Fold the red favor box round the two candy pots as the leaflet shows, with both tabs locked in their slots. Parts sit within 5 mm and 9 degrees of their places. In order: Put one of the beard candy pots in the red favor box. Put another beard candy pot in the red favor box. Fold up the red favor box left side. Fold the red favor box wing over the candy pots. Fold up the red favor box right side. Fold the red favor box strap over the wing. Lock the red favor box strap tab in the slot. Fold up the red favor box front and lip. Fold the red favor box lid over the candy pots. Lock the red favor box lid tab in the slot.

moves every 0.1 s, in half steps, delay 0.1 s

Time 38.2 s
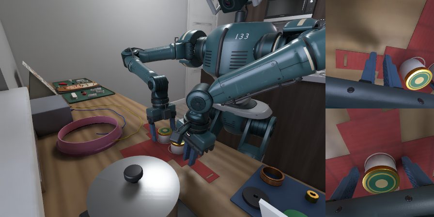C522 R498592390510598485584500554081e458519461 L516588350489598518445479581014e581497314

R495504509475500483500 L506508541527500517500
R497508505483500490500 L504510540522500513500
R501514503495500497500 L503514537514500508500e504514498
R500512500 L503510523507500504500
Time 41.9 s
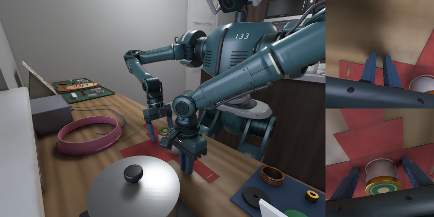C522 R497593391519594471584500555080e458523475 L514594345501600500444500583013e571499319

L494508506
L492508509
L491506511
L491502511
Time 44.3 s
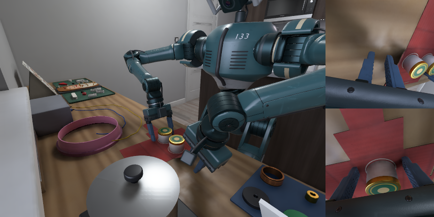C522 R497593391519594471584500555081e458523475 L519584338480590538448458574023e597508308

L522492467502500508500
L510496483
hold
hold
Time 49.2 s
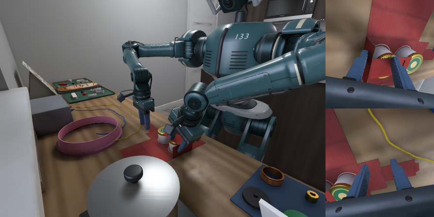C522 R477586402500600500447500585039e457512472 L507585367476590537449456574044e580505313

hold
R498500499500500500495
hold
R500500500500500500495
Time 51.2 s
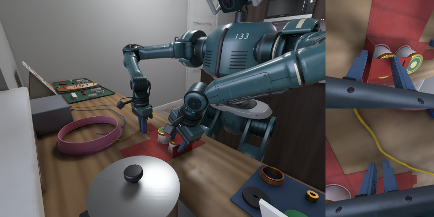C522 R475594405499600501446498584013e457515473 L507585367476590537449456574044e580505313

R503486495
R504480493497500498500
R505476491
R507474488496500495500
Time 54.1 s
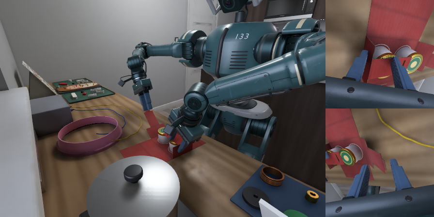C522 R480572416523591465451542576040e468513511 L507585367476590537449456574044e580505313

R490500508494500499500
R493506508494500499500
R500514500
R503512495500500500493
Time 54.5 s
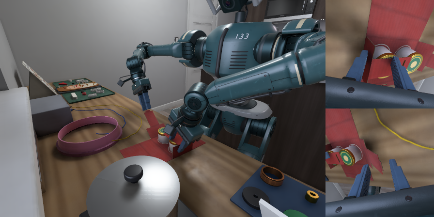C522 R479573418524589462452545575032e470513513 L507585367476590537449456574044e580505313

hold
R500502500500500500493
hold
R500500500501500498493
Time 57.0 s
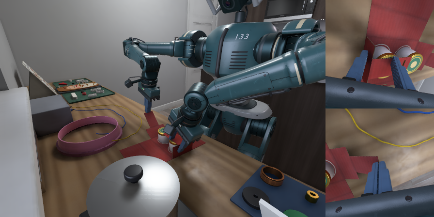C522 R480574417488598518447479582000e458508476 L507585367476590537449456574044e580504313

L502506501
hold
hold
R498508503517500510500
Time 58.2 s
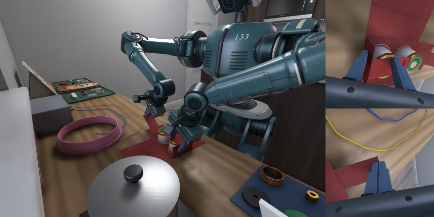C522 R478579419461569560463428558000e464502441 L507585367476590537449456574044e580505313

R500500500504500500514
hold
hold
hold
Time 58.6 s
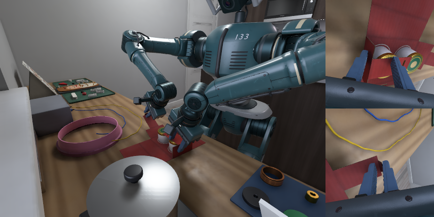C522 R478579419459566563464425556015e466502437 L507585367476590537449456574044e580504313

R500498500497500498505
R502490497483500490500
R503480495469500481500
R500476500463500476500
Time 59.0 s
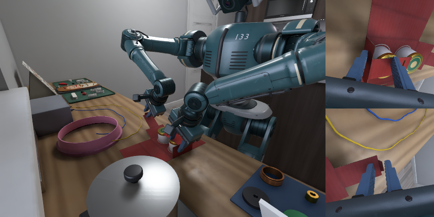C522 R479577418463574557460432562020e464500440 L507585367476590537449456574044e580504313

R495478504458502472500
R493484508457502471500
R491488511457500471500
R485496517458500472500
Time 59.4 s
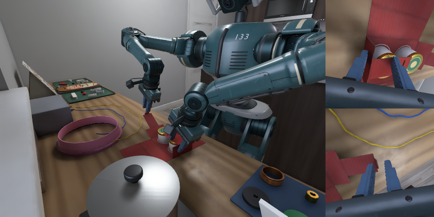C522 R478573420481594530449465579020e459496465 L507585367476590537449456574044e580505313

R480504521458500472500e514522644
R478510524458500472500
R477512523460500473503
R480512521466500479500
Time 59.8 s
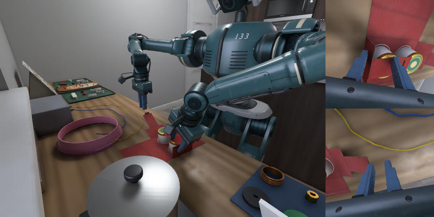C522 R473573424502600498446503584020e462501495 L507585367476590537449456574044e580504313

R485512514476502486500
R493508508488502493500
R496502502497500498500
hold
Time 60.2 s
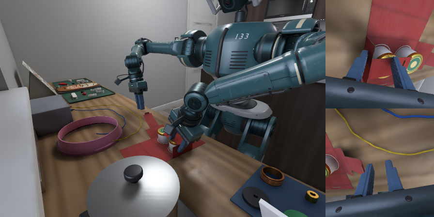C522 R471575427511598483447520582023e468507510 L507585367476590537449456574044e580504313

hold
hold
hold
R505522491489500491500 L502504501
R509542482477500484500 L502502501498500499500
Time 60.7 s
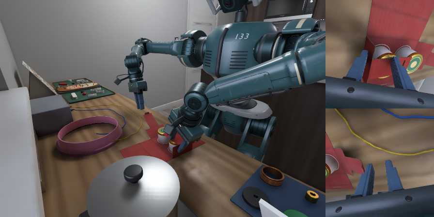C522 R471576427512598482447522582023e468507510 L507585367476590537449456574044e580504313

R509542477475502483500 L500500500497500498500
R512526472478502487504 L499500502493500496500
R521502466483500490500 L499500502493500496500
R527480460486500492515 L499500502493500496500
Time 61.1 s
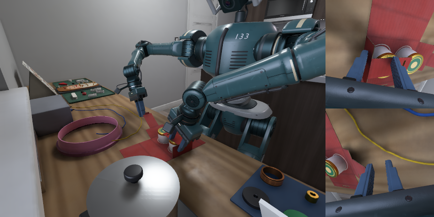C522 R473583421523591465452541577026e469511512 L507584367477591534449459575043e579503314

R529470452488500493500 L499504502
R532470447488500493515 L499506502
R536480445491500492500e481490463
R537494443491500492514e478492452
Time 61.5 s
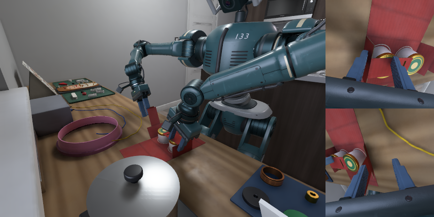C522 R480577410528586457454551573050e467510508 L507584367478592532448461576044e577502315

R535506442490500494500
R534516444490500494506
R532522447491500495500
R531524453497500498493
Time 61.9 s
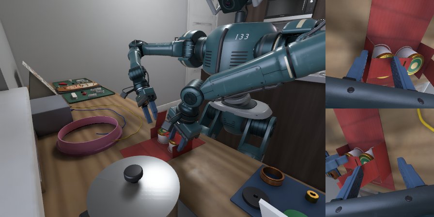C522 R488579397532581452456558569065e462510497 L507584367478592532448461576044e577502315

R521522466503500502500
R513518478506500506495
R506510490504500505500
hold
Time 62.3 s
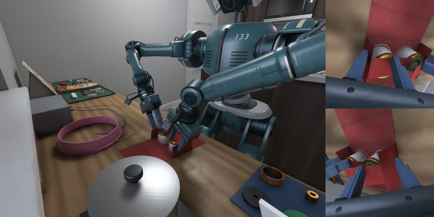C522 R492583391530583453455556570057e459511486 L507584367478592532448461576044e577502315

hold
hold
hold
R497504505493500496493
R494506510486500492500
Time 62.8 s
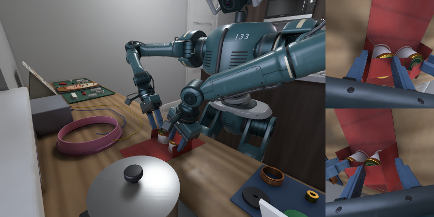C522 R492583391530583453455555570057e459511485 L507584367478592532448461576044e577502315

R493506512483500490493
R491504511485500491493
R494504506490500494494
hold
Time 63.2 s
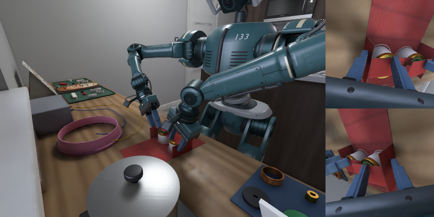C522 R491584393535575445459566563043e461515493 L507584367478592532448461576044e577502315

hold
hold
R500504500491500495500
R500506500486500492500
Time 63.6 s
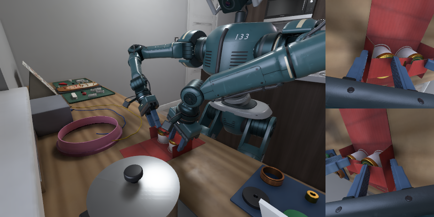C522 R491585393536574443460567562039e461516494 L507584367478592532448461576044e577502315

R501504498497500498500
R504500493512500507500e490478470
R504500493519500511500
R503498495517500510500
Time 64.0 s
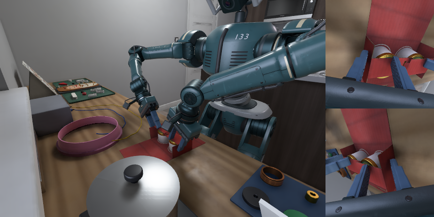C522 R491585393537573442461569561039e461516493 L507584367478592532448461576044e577502315

R503498495515500509500
R503498495514500508500
R502498497509500505500
hold
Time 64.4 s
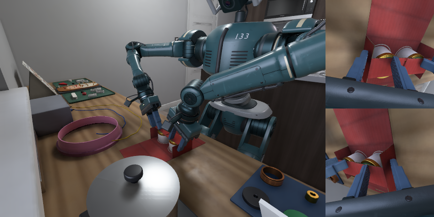C522 R492585392531582451456558569040e459511486 L507584367478592532448461576044e577502315

hold
R499498497502500501500
R500498496505500503500
R502502497
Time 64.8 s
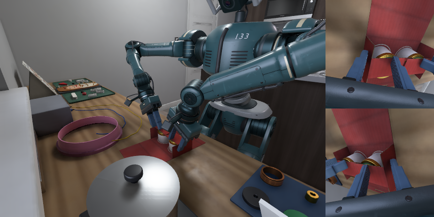C522 R492585392530583453455556570040e459511485 L507584367478592532448461576044e577502315

R501506498
R500508500500500500500
R500510500502500501500
hold
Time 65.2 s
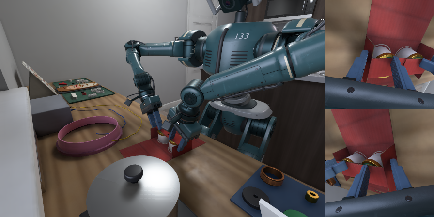C522 R492585391529584454454554571040e458510484 L507584367478592532448461576044e577502315

hold
hold
R498500503501500498507 L503500495500500500507
R496492507504502498506 L510490492499496497500
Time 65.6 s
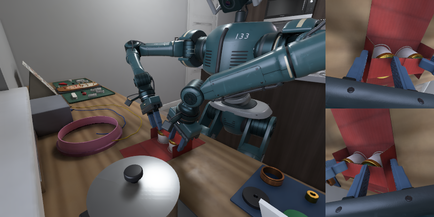C522 R492585391529584454454554571040e458510484 L507584367478592532448461576044e577502315

R496480500514516497500 L524472496498476492500
R496470491525532497500e496462465 L537458504498454487500
R496468488531540495500 L540462510497446486500
R496470488531542495495 L541476518498444485495e500442516
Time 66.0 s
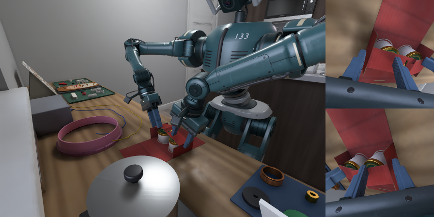C522 R491581391526588460465547581046e458506481 L512579367478594528433465566051e581495315

R497474489531542495500 L538492526498442485500
R500480488530540493496 L535502531496442484495
R503488488530540493500 L535510535498444485500
R506494487532540494494e507474441 L537514536498444485495
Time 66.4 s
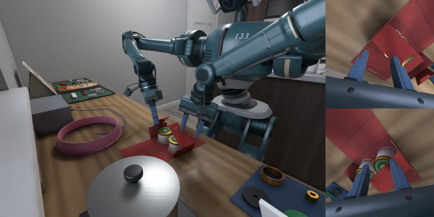C522 R491575388520595474495527596037e458499471 L520576372480597516408476532041e578485319

R508496486531540495500 L537514536498442485500e460484532
R507498488529540494494 L534512537498442485495e456488534
R507500488530542493500 L531514538498444485500e456494534
R510502487530542493495 L527518540498444485495e453502535
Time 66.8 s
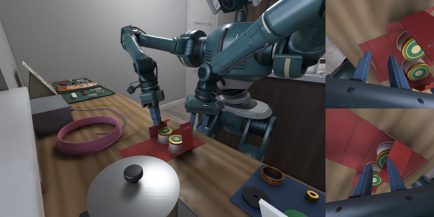C522 R493574385519598491526504597025e460495458 L528579381487599507401488491031e569481326

R514502485529540494500 L518520536498448487500e455506536
R517504484529538494494 L510520534497454489495e457514532
R523508477530540493500 L502522527499464490500e464520525
R530510469530540493494 L498522522500474493495
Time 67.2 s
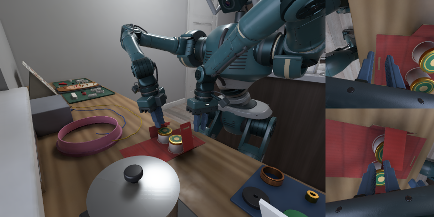C522 R496574382524597507554481582014e463495446 L532583389496600502411498454021e559483333

R536514468529536494500 L497514512499486497500
R536518468524532496497
R533520473518526497500
R524518480513518498500
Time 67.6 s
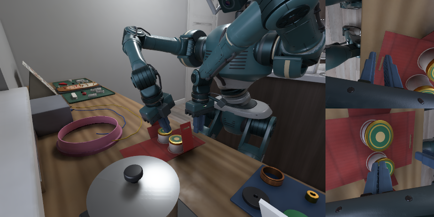C522 R503577375532592520572462558000e469499432 L532586392500600502418501443016e555485336

R512510488505508499500
R504504498501502498500 L500500500500500500497
R500500500 L500500500500500500497
hold
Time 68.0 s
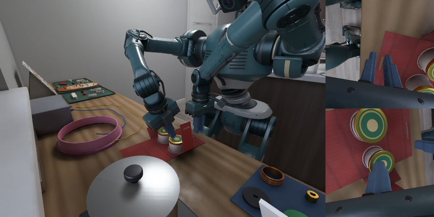C522 R506580372535591523576458549000e471501428 L532586392500600502418501443012e555485336

hold
hold
R468486495493476503500 L508486479502524508500
R438472490486452503509 L516472458504546516506
R434472493484444504500 L520466451505554519500
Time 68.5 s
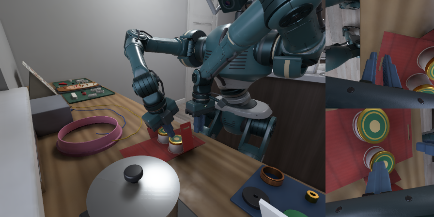C522 R503579372533591523573459555000e471501428 L533585390497600502414499450013e558484334

R440484499484444504510 L517468452505554519505
R445494502482444503500 L513474452505554519500
R451502503482444503503 L508480451504554521505e601514442
R456508506484444504500e492494516 L503484448504554521500e612548435
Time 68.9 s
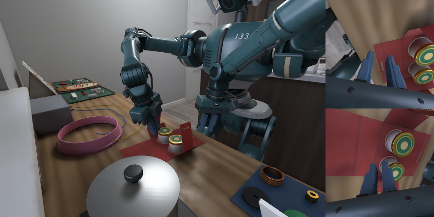C522 R490574371521595522543471585010e469500431 L536578379483598510402484488023e577479322

R458510507484444504500 L499488443502556520505e618566440
R459508506484444504500 L496492441502556520500e609564459
R458510507484444504505 L491496441504556521505e597556475
R462516505484444504500 L481498442504556521500e572542485
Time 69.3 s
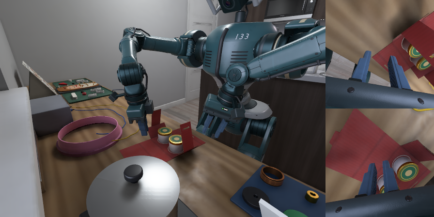C522 R480576373509598516504483599013e467499435 L536575366474594521409468527033e602491310

R466526505485446502500 L471502443502554520505
R471538506485450502500 L458508446503552518500
R475544506486454503500 L449510453503548518505
R484546504489462503500 L448510466502540515500
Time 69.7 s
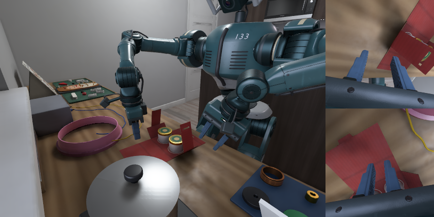C522 R473582374502600506464495593018e464502441 L530576353470589535432455558043e611500308

R490542501492474502503 L453510477500530512500
R496526502496488500500 L472506488499516506500
R499508502
R502500501500500500500 L500500500
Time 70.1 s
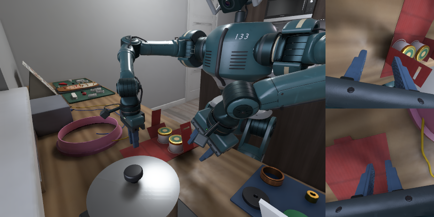C522 R470590375500600500446500584021e462506444 L521578348471586543451449571048e605505307

hold
hold
hold
R500510500
R499522497499500502500 L498500503502500501503
